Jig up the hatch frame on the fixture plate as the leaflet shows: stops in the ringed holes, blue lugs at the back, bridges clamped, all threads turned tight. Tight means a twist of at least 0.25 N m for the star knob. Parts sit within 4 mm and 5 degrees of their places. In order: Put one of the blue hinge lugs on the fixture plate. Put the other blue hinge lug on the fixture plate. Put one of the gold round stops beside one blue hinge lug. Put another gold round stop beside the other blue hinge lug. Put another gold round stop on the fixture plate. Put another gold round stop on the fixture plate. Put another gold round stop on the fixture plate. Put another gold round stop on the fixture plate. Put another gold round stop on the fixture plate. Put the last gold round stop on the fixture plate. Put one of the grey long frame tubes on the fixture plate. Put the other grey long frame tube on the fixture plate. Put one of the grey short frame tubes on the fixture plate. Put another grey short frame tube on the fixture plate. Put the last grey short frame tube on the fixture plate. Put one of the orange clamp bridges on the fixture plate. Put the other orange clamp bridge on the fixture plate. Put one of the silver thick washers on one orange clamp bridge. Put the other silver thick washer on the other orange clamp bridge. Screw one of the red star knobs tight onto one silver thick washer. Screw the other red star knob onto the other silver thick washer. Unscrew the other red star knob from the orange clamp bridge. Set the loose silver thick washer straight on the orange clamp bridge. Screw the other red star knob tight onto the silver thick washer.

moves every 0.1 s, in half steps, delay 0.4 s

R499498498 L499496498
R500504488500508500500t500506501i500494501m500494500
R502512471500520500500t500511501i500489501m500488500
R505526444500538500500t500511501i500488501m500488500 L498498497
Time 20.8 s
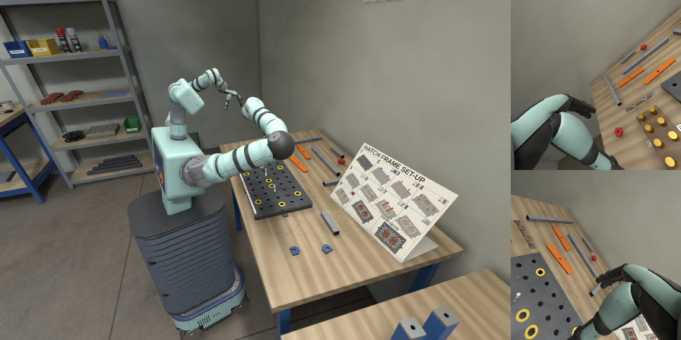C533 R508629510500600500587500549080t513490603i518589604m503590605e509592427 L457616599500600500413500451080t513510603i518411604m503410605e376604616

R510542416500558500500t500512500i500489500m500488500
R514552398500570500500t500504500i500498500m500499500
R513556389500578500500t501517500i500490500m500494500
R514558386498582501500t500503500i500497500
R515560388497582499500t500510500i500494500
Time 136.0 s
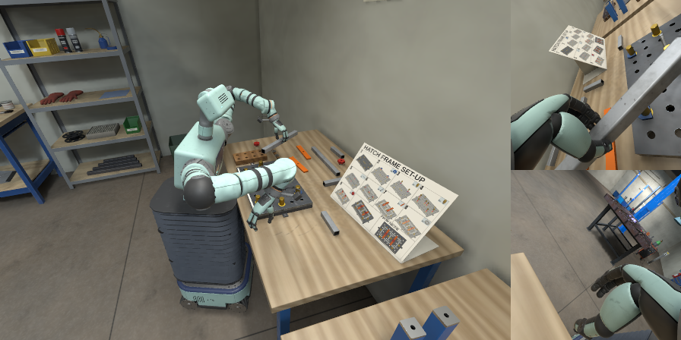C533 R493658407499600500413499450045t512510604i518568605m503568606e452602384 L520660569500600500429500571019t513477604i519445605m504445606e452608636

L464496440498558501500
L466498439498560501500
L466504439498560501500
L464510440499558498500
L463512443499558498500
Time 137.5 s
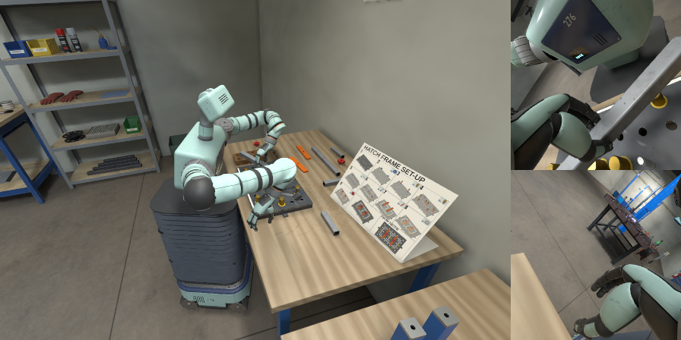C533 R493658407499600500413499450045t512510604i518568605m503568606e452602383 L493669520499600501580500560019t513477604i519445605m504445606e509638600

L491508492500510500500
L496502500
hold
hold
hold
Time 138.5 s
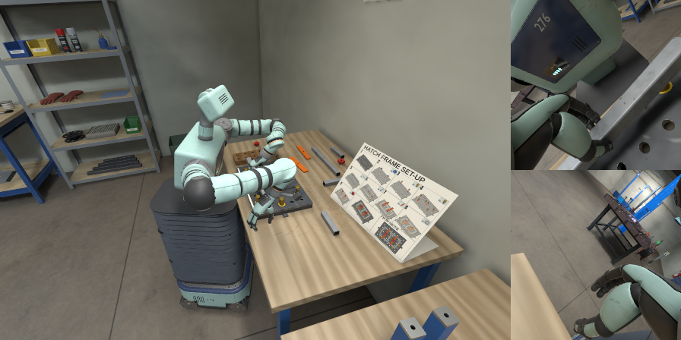C533 R493658407499600500413499450045t512510604i518568605m503568606e452602383 L486675510499600501596500527019t513477604i519445605m504445606e515642584

hold
hold
L499506503496502498500
L499520503494504497500
L498534501492502498500
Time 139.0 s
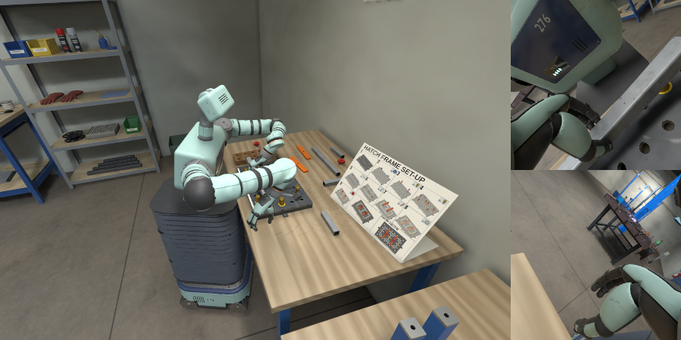C533 R493658407499600500413499450045t512510604i518568605m503568606e452602383 L486675510499600501596500527019t513477604i519445605m504445606e515642584

L498542501
L497536502497500499500
L497524502
L491510500
L488500500
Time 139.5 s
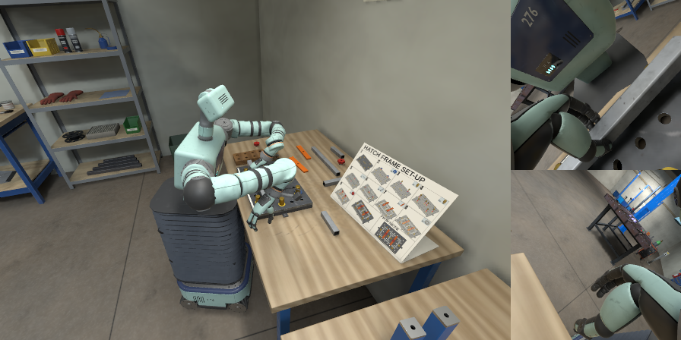C533 R493658407499600500413499450045t512510604i518568605m503568606e452602383 L487684510501600496597500526019t513477604i519445605m504445606e514650585

hold
L496494500
hold
hold
L496498500t501486496i499508498m500505498
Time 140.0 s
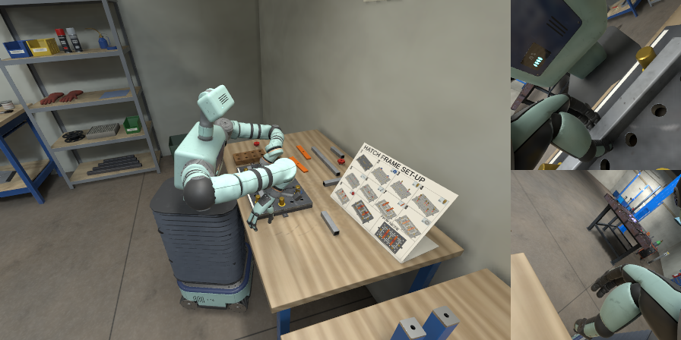C533 R493658407499600500413499450045t512510604i518568605m503568606e452602383 L485688509501600496597500525019t513477604i519446605m504445606e513653585

Lt500499500i500500501m500501500
Lt500501500i500499500m500499500
L498496501t500501500i500498500m500498500
L498486501t500501500i500497500m500497500
L498470501t500498500i500499500m500499500
L499446503t500504500i500494500m500494500
L500430504500498500500t500507499i500491500m500491500
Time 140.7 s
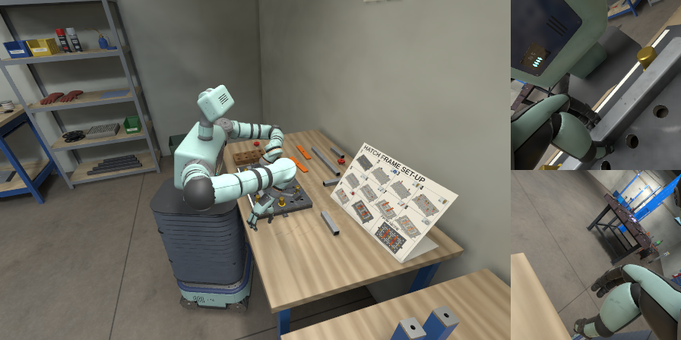C533 R493658407499600500413500450045t512510604i518568605m503568606e452602383 L485688509501600496597500525023t513481605i518445605m504445606e513653585

L514434513500486500500t499507500i500492500
L534448524500470500500
L560472542500446500500i499498500
L584494556503426501500
L596508565503416501500t500499500
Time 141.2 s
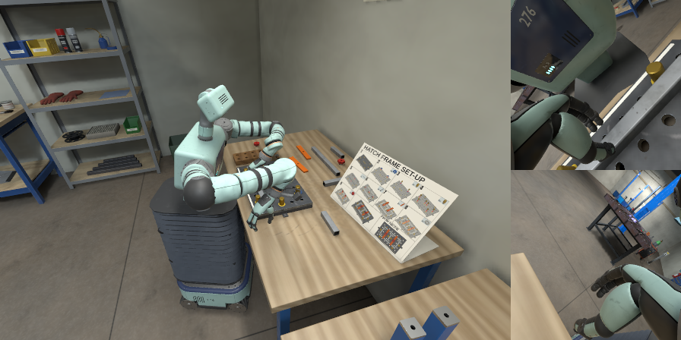C533 R493658407499600500413500450045t512510604i518568605m503568606e452602383 L487674510502600496595500530037t513486604i518436605m503436606e514643587

L599512566500412500500
L599512566500412500500
L601510565502412499500
L601512565503412501500
L601512565500410500500
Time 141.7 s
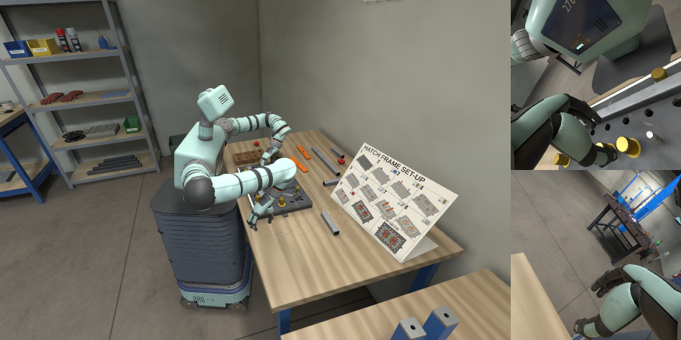C533 R493658407499600500413499450045t512510604i518568605m503568606e452602383 L507672523502600498561500579040t513487605i518434605m503434606e502639612

L604512565500410500500
L601512565500412500500
L601512565502410499500
L603510564502410499500
L602510562501410497500
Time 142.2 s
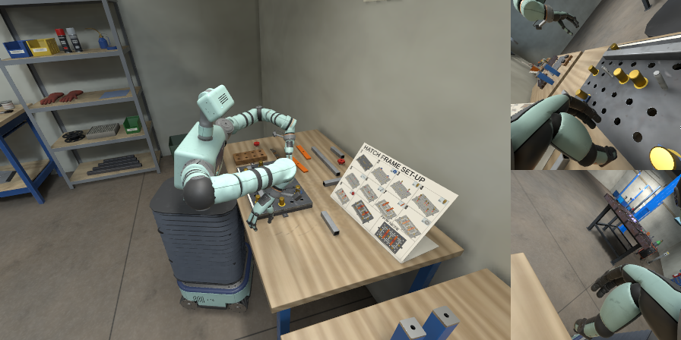C533 R493658407499600500413500450045t512510604i518568605m503568606e452602383 L535676541501600501481499598040t513487605i517434605m503434606e490635624

L600512563501410497500
L601512565501410497500
L600512563501412497500
L587516552501422497500
L569518541501438497500e541510451
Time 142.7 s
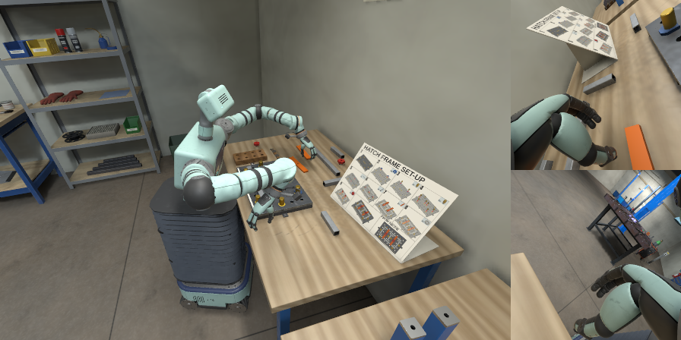C533 R493658407499600500413499450045t512510604i518568605m503568606e452602383 L564680559498600501413498550040t513487605i517434605m503434606e492634622

L542516525501460497500
L518512511503482498500
L504506502503494498500
hold
hold
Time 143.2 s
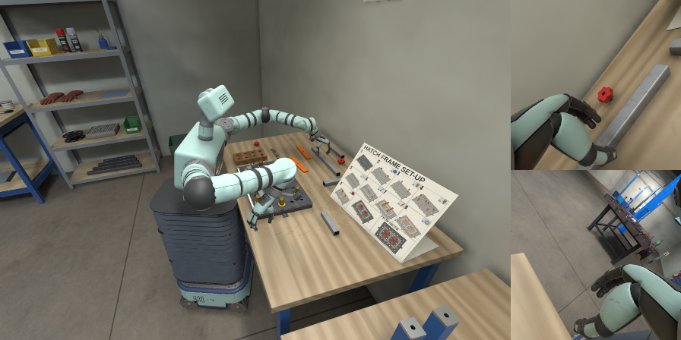C533 R493658407499600500413499450045t512510604i518568605m503568606e452602383 L587684574498600498402498482040t513487605i517434605m503434606e502636612

hold
L499498498
L499500498
L497506499
L496516498
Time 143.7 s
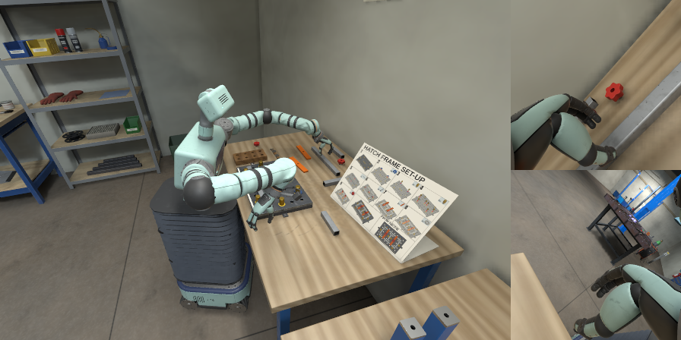C533 R493658407499600500413499450045t512510604i518568605m503568606e452602383 L589686575499600500403499477040t513487605i517434605m503434606e503637611

L496528498499498498500
L496536498t500497500i500503500m500504500
L497532499t500495500i500505500m500506500
L497522499t500495500
L497508499t500495500i500505500m500506500
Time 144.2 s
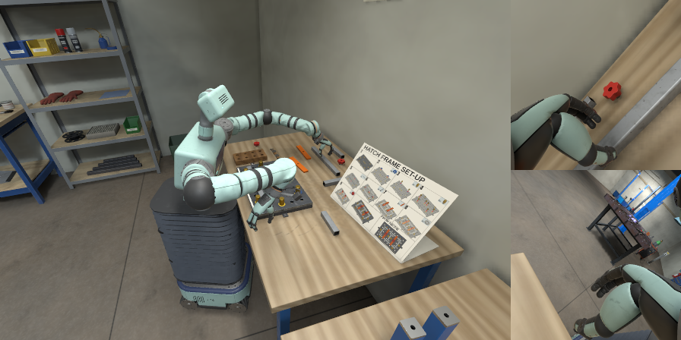C533 R493658407499600500413499450045t512510604i518568605m503568606e452602383 L589689575499600500403499477040t513487605i517434605m503434606e503639610

Lt500495500i500505500m500506500
Lt500495500i500505500m500506500
Lt500495500i500505500m500506500
Lt500498500i500505500m500501499
Li500501500m500502499
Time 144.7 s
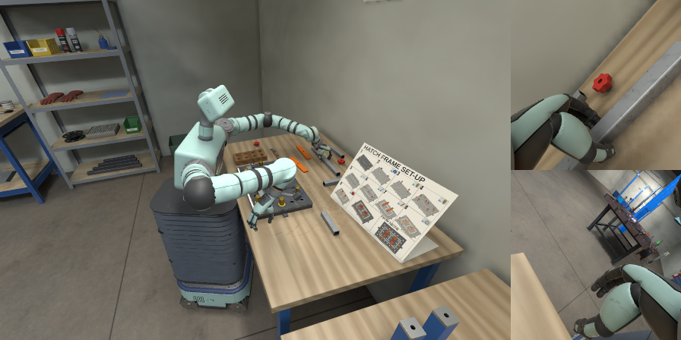C533 R493658407499600500413499450045t512510604i518568605m503568606e452602383 L589696574500600499403500476028t513481605i517440605m504441606e503642610

Lt501488497i500506498m500505498
Lt502478493i500512496m500509497
Lt503472489i499517494m500511496
Li499516494
Li499517494m501512496
L497496499
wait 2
L497484499
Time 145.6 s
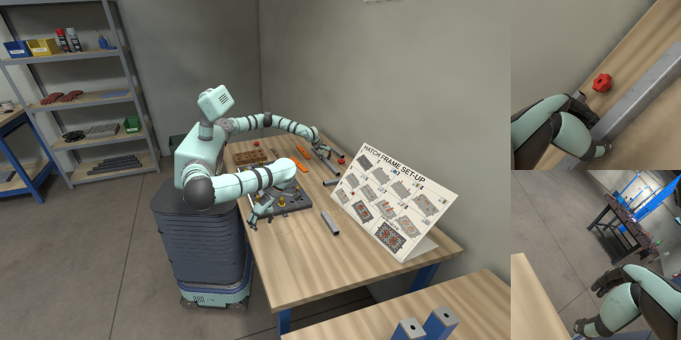C533 R493658407499600500413499450045t512510604i518568605m503568606e452602383 L589696574500600499403500476019t513477604i517445605m504445606e503642610

L497468499
L493446495
L481430488
L463424475
L447430459
L434442448
L427450440
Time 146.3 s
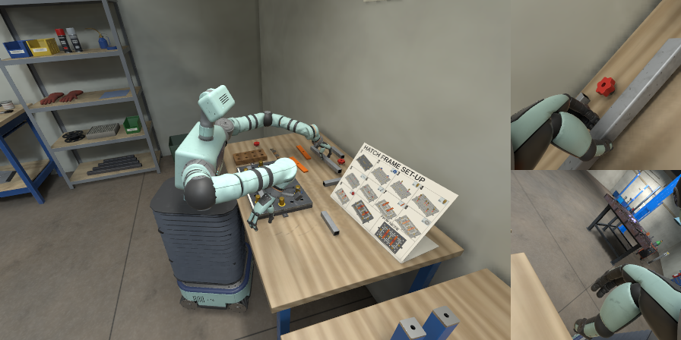C533 R493658407499600500413499450045t512510604i518568605m503568606e452602383 L588689573500600499403500476019t514477605i517445605m504445606e502638611

L423460438501498502500t501474490e502470495
L421468437e507470487
L417478434
L417490434
L417492434
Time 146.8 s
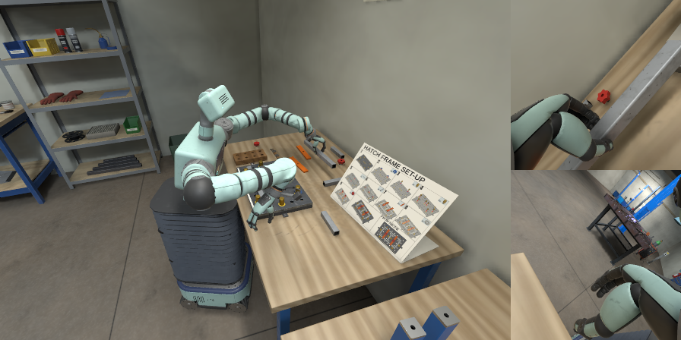C533 R493658407499600500413499450045t512510604i518568605m503568606e452602383 L572675560501600499403500476019t514477605i517445605m504445606e501629613

L416494433501498502500
L416494433
L416492433t500474490m500512495
L414492434
L417494434
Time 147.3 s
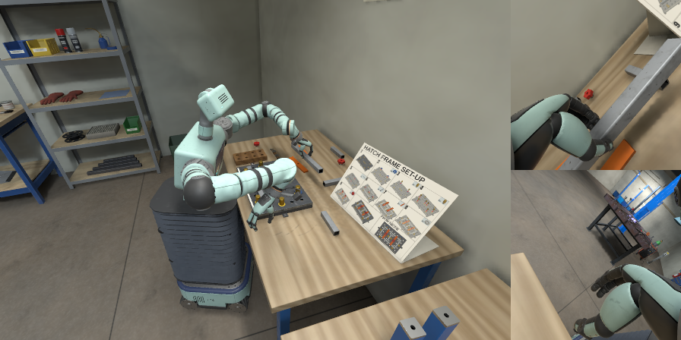C533 R493658407499600500413499450045t512510604i518568605m503568606e452602383 L550672543501600500403501475019t514477605i517445605m504445606e504624607

L426500443
L442506455
L464508472500498500500
L482506489
L492500498
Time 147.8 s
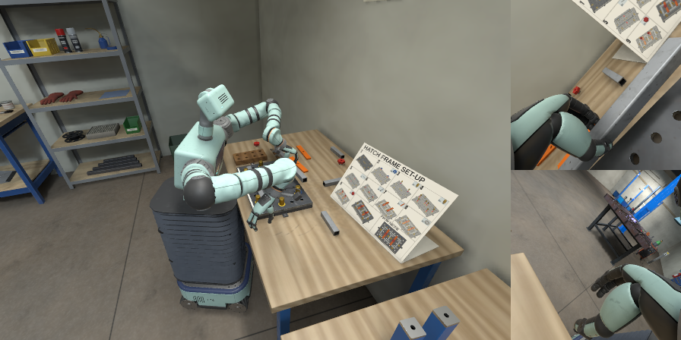C533 R493658407499600500413499450045t512510604i518568605m503568606e452602383 L528672524501600500403501474019t513477605i517445605m503445606e511615590

hold
hold
hold
L498506501501504502500
L499518503504506502500
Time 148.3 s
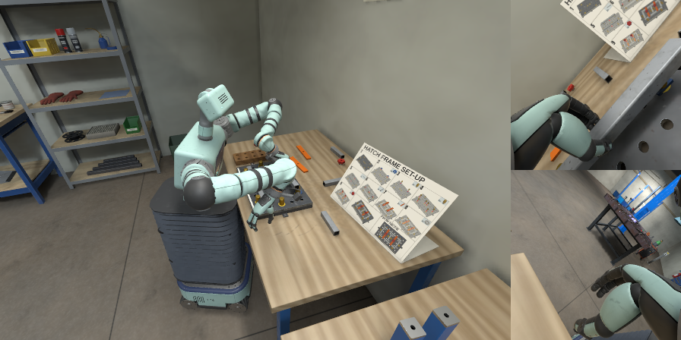C533 R493658407499600500413499450045t512510604i518568605m503568606e452602383 L521675519500600500404500474019t513477605i517445605m503445606e513613583

L499534503504506502500
L499544503503504501500e511550499
L498536504e508544502
L497522502500500500500e504528500
L501508502e501516502
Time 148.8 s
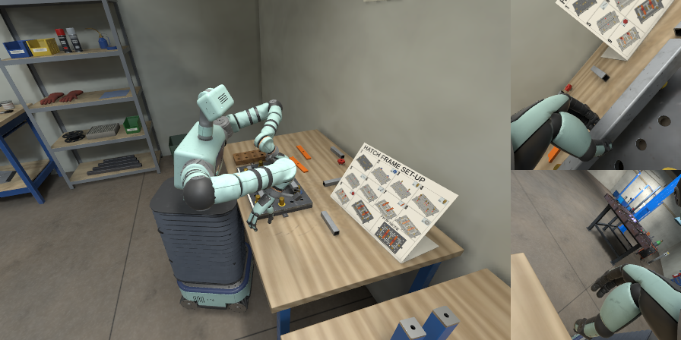C533 R493658407499600500413500450045t512510604i518568605m503568606e452602383 L522679519499600502403500476019t513477605i517445605m503445606e514618583

L506500503e499510507
L505494504e498504505
Le499504503
L499494503
hold
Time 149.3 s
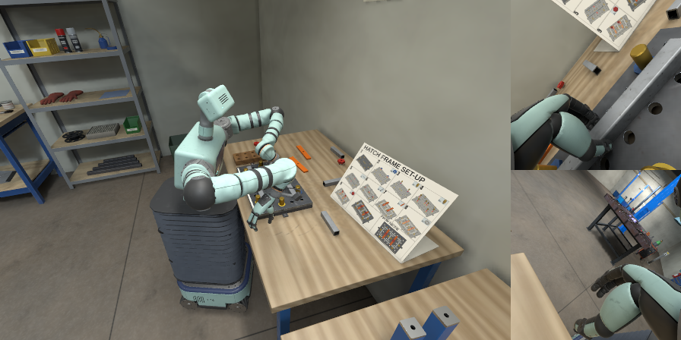C533 R493658407499600500413500450045t512510604i518568605m503568606e452602383 L522688519498600503403499478019t513477605i517445605m503445606e515625583

hold
L500494500t500473489i500516494
hold
L500494500
hold
hold
